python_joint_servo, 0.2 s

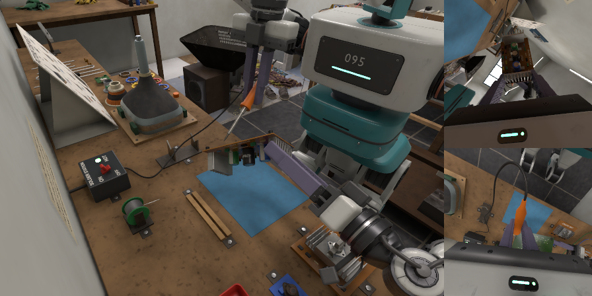R joints 132 33 -98 107 -59 91 -117, 387 -109 218, 13 1 -99, -17 99 -1, 19. L joints 91 46 -109 83 17 67 25, 476 47 189, -18 -98 9, 73 -7 68, 69. Torso joints 195. Base. Camera 822 253 517, -53 -57 -63, -73 68 0
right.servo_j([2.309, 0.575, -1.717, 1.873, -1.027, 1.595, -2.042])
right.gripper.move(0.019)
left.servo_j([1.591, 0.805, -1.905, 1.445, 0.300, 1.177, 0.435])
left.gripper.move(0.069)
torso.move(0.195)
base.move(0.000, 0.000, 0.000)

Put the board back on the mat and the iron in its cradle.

right.servo_j([2.345, 0.595, -1.780, 1.946, -1.081, 1.536, -1.850])
right.gripper.move(0.000)
left.servo_j([1.587, 0.793, -1.898, 1.427, 0.279, 1.198, 0.401])
left.gripper.move(0.059)
torso.move(0.196)
